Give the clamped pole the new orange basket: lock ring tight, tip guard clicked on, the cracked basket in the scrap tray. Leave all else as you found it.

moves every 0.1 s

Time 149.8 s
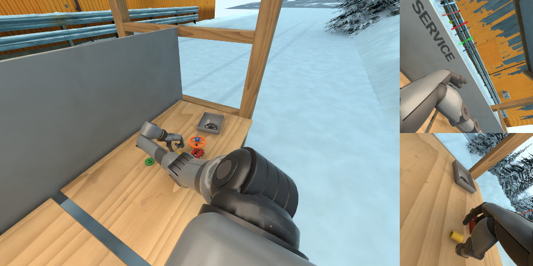C541 R468663407520597486581492558029t517515624i526577625m506544575r487540567e488603325 L355519216517490598594470480096t517513622i529394623m506393625r482393621e424584133 E438541

hold
hold
R501504500t500505500i500496500
R502509500500501500500t500506500
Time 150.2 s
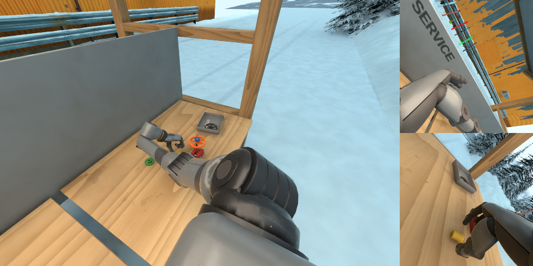C541 R468664407521597486581491558028t517516624i526577625m506544575r487540567e488603326 L355519216517490598594470480096t517513622i529394623m506393625r482393621e424584133 E438541

R503513499500502500500i500496500
R504514499i500497500
R503513499500501501500t501514497i499486497m500500498r500500498
R502510500t500502500i500499500m500500499r500499500
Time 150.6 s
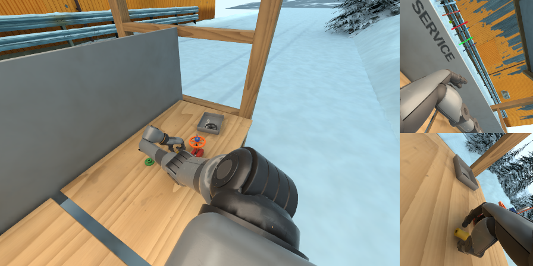C541 R469670407520597486582491557017t517523623i526570624m506544575r487540566e487601326 L355519216517490598594470480096t517513622i529394623m506393625r482393621e424584133 E438541

R501506500500501500500t501512498i499490498m500500498r500500499
Rt499494501i500506502m500500501r500500501
Rt500494501
Rt499490501
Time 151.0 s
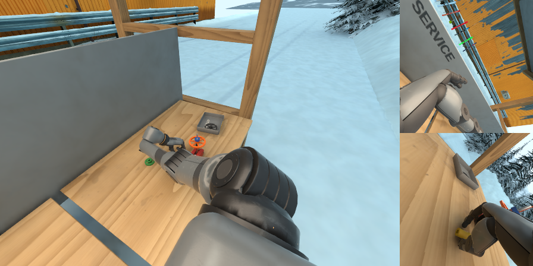C541 R469671407520597486583491556013t517527623i526569625m506544574r487540566e486600327 L355519216517490598594470480096t517513622i529394623m506393625r482393621e424584133 E438541

Rt500491501
Rt500497501i500498500
R500502499500499500500t500507501i499492500
Rt501512500i499487499
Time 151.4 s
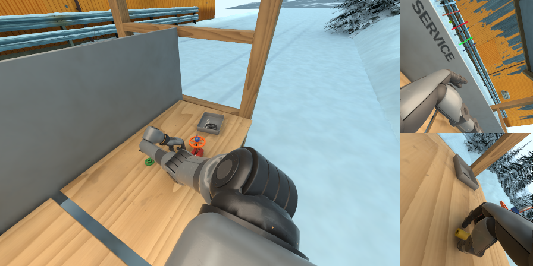C541 R469671407520597486582492556014t516525624i525566625m506544575r487540567e486601327 L355519216517490598594470480096t517513622i529394623m506393625r482393621e424584133 E438541

R500502499500499500500t501513500i499488500
Rt501505499i500495499
Rt501507498i499493498m500500497r500500498
Rt501510496i499490495r500500497
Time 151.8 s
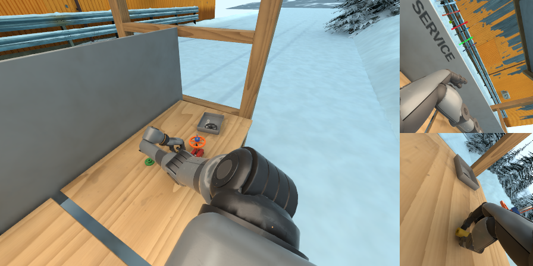C541 R469671407520597486582492557003t516532624i525559625m506544573r487540566e486601326 L355519216517490598594470480096t517513622i529394623m506393625r482393621e424584133 E438541

Ri499491496m500500497
R501501500t502510498i499491497m500500497r500500497
Rt503506499i500494499m500500497r500500497
Rt503504499i500495499m500500497
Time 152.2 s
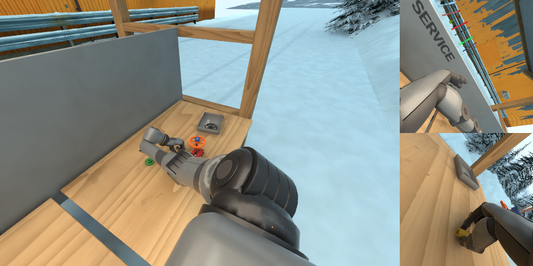C541 R469671407520597486582492557003t515532623i525559625m506544570r487540562e486601326 L355519216517490598594470480096t517513622i529394623m506393625r482393621e424584133 E438541

R501499500t503506499i500493498m500500497r500500497
R500494500500501500500t502507498i499492497m500500497
R499489497t502505499i500494498m500500497r500501498
R498487485i500495498m500501499
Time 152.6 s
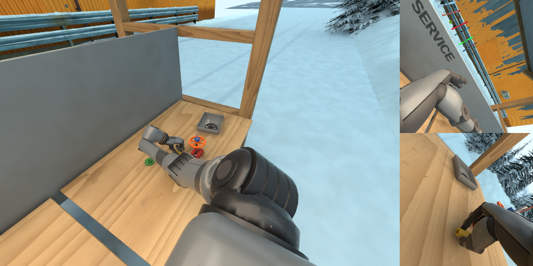C541 R469669406519597486582492556003t516532623i525559625m506544566r487541559e488603325 L355519216517490598594470480096t517513622i529394623m506393625r482393621e424584132 E438541

R498489472r500501500
R497493459m500500501
R496497452t501507498i499493498
R495500451t501508498i499492498m500500499r500501499e514523469
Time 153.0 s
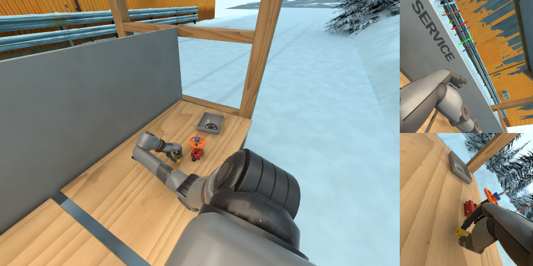C541 R467666388519597486582492556003t516532623i525559625m506544567r487541559e495615313 L355519216518490598594470480096t517513622i529394623m506393625r482393621e424584133 E438541

R495503456499501499500t501509498i499491497m500501498r500501498
R496508469t502510498i499490497
R498512482i499490496m500500498
R499513492t502508498i499492497r500501499
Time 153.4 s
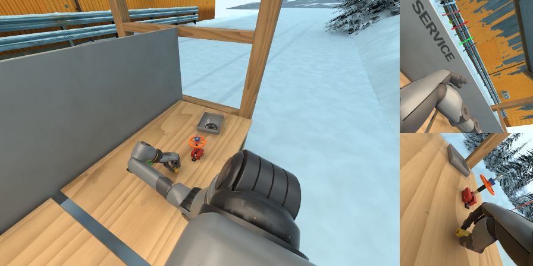C541 R466669376520597486582491556003t516532624i525559625m506545564r487542557e498620304 L355519216517490598594470480096t517513622i529394623m506393625r482393621e424584133 E438541

R500511498t502505499i499495499
Rm500500502r500500501
Rt502505499m500500503r500499502
R500501500
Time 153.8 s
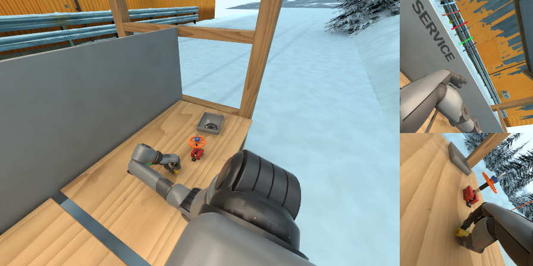C541 R466671376520597486583491556004t516532624i525560625m506545566r487542558e498620304 L355519216517490598594470480096t517513622i529394623m506393625r482393621e424584133 E438541

Rr500499502
Rt502503499i500497498r500500501
R500501500500499500500t500501500i500499500r500500499
Rt500499500i500501500m500500499
R500501500500499500500t500498500i500501500
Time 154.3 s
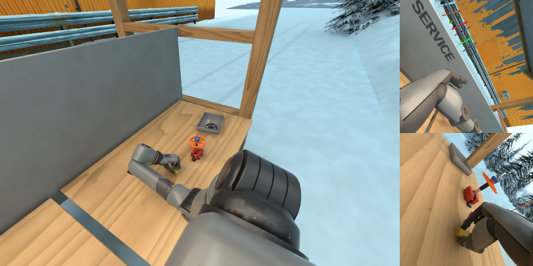C541 R466671376520597486582491557005t515532624i525561626m506545566r487542558e498620304 L355519216517490598594470480096t517513622i529394623m506393625r482393621e424584133 E438541

Rt500497500i500502500
Rt500496500i500503500
R500500500500500501500t501492500i501507500m500500502r500500502
R501499500502501502500t501485500i501513499m500499505r500499505
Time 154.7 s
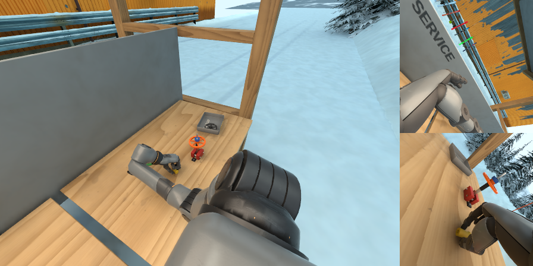C541 R466671376520597486582492557008t515530623i525563625m506545566r487542558e498620303 L355519216517490598594470480096t517513622i529394623m506393625r482393621e424584133 E438541

R502498499504501504500t502480499i501514499m500499507r500498506
R503496498507500508500t502482499m500500506r500499505
R504494497510499511500t500494500i500504500m500500504r500500504
R505492496512499512500t499503501
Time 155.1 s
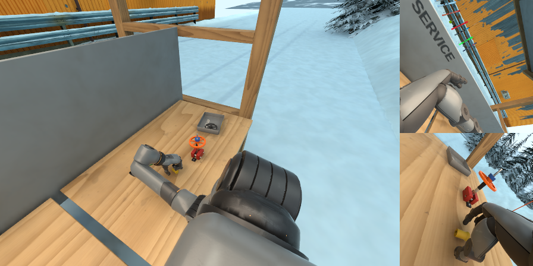C541 R467670375508600496583495556035t517509623i526578625m506544573r487540565e504623298 L355519216517490598593470480096t517513622i529394623m506393625r482393621e424584133 E438541

R505492496513499513500t499506501
R505493497513499514500m500500501e530508481
R505493497513499514500e538505488
R505493497513499514500e542502493
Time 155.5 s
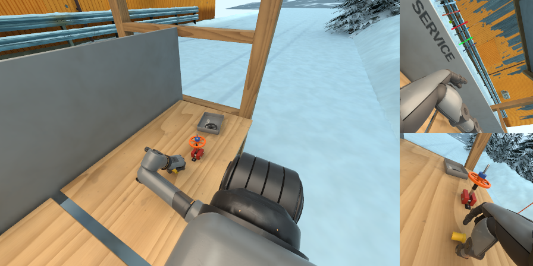C541 R468666374488598515582501557030t517514624i526577625m506544575r487541566e517627290 L355519216518490598593470480096t517513622i529394623m506393625r482393621e424584133 E438541

R505494497512498514500e544500496
R505494497512498514500e544497499
R505494496512499514500e541495498
R504495496511499513500e533494492
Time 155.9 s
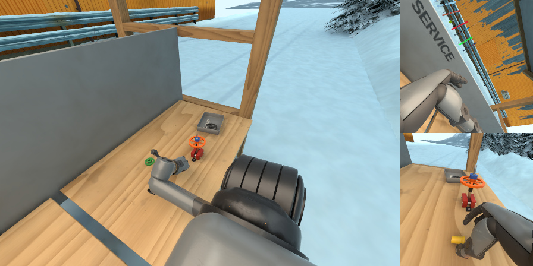C541 R469663373467589532580508560029t517515624i526577625m506544575r487541566e536626288 L355519216518490598594470480096t517513622i529394623m506393625r482393621e424584133 E438541

R504496497510499511500e523496488
R503497499507499508500e515497490
R501498499504499505500
R500499500502500502500
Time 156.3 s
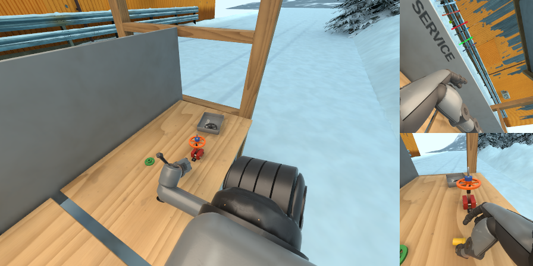C541 R470661373456581540578511562029t517515624i526577625m506544575r487541566e543624284 L355519216517490598594470480096t517513622i529394623m506393625r482393621e424584133 E438541

hold
hold
hold
R500504500t500503500i500497500
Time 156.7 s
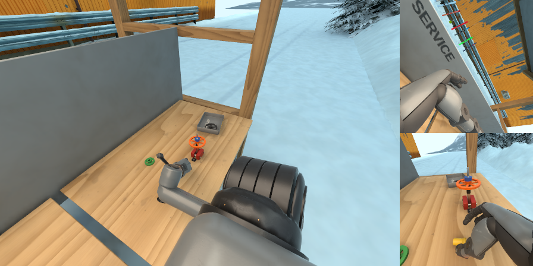C541 R470662372456580541578511562029t517515624i526577625m506544575r487541566e543624284 L355519216517490598594470480096t517513622i529394623m506393625r482393621e424584133 E438541

R499508501500499500500t500504500i499496500
R498512502t500504500i499496500
R497515502500499500500t500504500i499496500
R497517502500498500500i500498500
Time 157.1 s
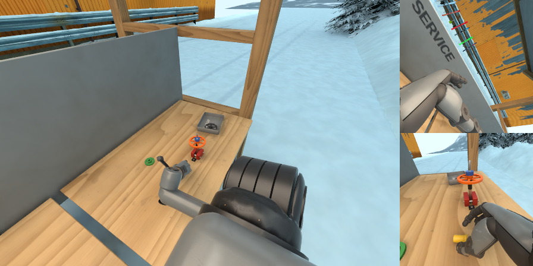C541 R469667373455580541577511563022t517519624i526572625m506544575r487541566e542624284 L355519216517490598594470480096t517513622i529394623m506393625r482393621e424584133 E438541

R497516502t501506499i500494499m500500498r500500498
R498513502500499500500t500501500i500499500m500501500r500499500
R498510501500499500500t500504499i499496499m500500499
Rt500499500i500502501m500500501
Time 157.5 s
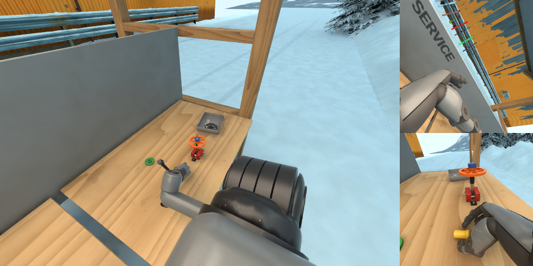C541 R468672374455580540576511565017t517523623i525569624m506544574r487540566e542625285 L355519216517490598594470480096t517513622i529394623m506393625r482393621e424584133 E438541

R499501500t500499500r500500501
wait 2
Rt500502500i500497500
R500501501500499499500t500508500i499492500
Rt500512500i499488500
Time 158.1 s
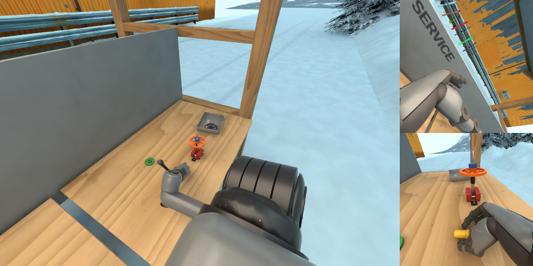C541 R467672374455580540575510565016t517524623i525568625m506544575r487540567e541625285 L355519216517490598594470480096t517513622i529394623m506393625r482393621e424584133 E438541

Rt500511500i499489500
Rt499510500
Rt499501499i500498499
Rt500504498i500494497m500500499r500500499
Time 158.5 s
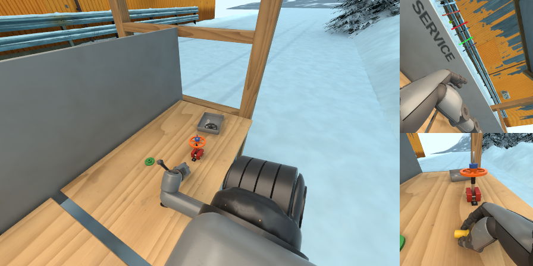C541 R467672374455580539575510565005t518530624i525559625m506544575r487540567e542625286 L355519216517490598594470480096t517513622i529394623m506393625r482393621e424584133 E438541

Rt500508497i499490496m500500497r500500497
R501501500t500511497i499489497
R501498500500501500500t500512497i499491497m500500497r500500497
R501495500t500511497m500500497r500500497e502499502
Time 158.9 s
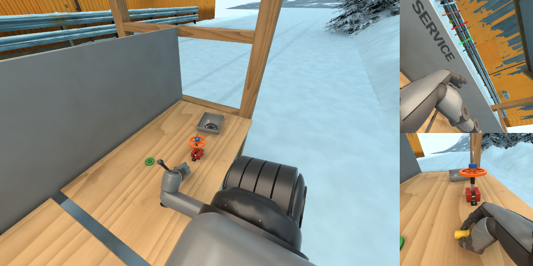C541 R468672374455580540576511565004t516531623i524558625m506544571r487540563e542625285 L355519216517490598593470480096t517513622i529394623m506393625r482393621e424584133 E438541

R500490501t501509498i499492497m500500497r500500497
R500485501499500499500t503505499i500495498m500500497r500500497
R499479501496498491500t503504499i500496498m500500497
R497476501492494482500i500496499r500501498
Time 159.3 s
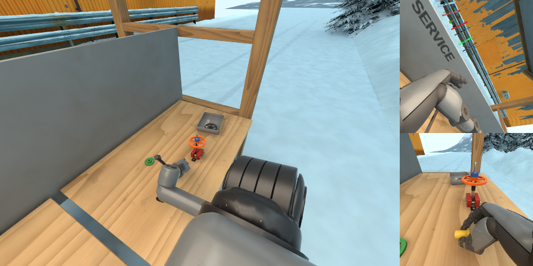C541 R467665374461585535575506566005t517530623i525558625m506544567r487540560e541625287 L355519216517490598594471480096t517513622i529394623m506393625r482393621e424584133 E438541

R495483502489492474500i500495499e479500530
R494492504487491469500t501505499r500501500e473499536
R493497504485490466500t501506499i499493498r500501500e466496537
R493497504484489464500t501507498i499492497m500501499r500501499e463493537
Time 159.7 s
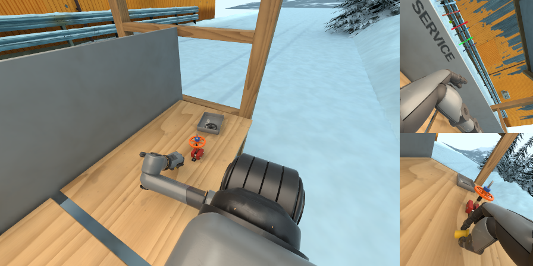C541 R467662374502599514563488577004t517530623i524558625m506544567r487542559e530624301 L355519216517490598594470481096t517513622i529394623m506393625r482393621e424584132 E438541

R492498503484489463500t501508498i499491497m500501498r500501498e461489535
R492499502484489463500i499493497
R493500502485489465500t502506499i500494498
R494501503486490468500t502505499i499495498e461491508
